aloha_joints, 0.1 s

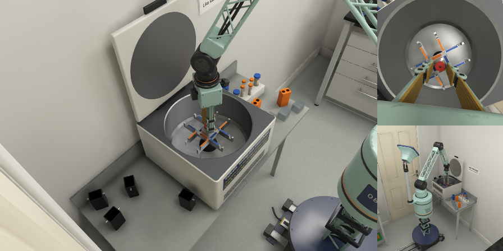R joints 70 41 113 0 27 -35, 277 -664 236, 0 0 -100, 57 82 0, 46. Torso joints 237. Base. Camera 875 -159 1167, -45 -46 -77, -66 74 -6
[1.216, 0.716, 1.965, 0.003, 0.464, -0.617, 0.26, 0.237, 0.000, 0.000, 0.000]

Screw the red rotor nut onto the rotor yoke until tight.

[1.215, 0.717, 1.964, 0.000, 0.464, -0.972, 0.26, 0.237, 0.000, 0.000, 0.000]
